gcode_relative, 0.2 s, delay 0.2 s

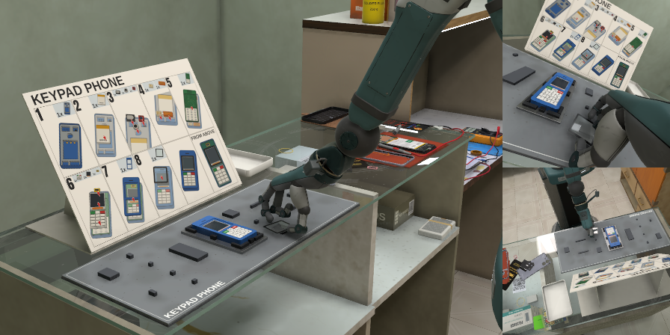R 544 -11 9, 12 24 -96, 91 -40 2, 28, tips 16 17 107, 16 76 108, 7 44 74. Camera 74 1033 534, 43 -84 -33, -89 -45 -1

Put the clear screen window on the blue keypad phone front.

G91 G1 X0.0 Y0.0 Z0.0 A0.0 B0.0 C0.0 S22.0
M100 (thumb) 1.0 6.1 0.1
M100 (index) 1.5 -4.8 -0.1
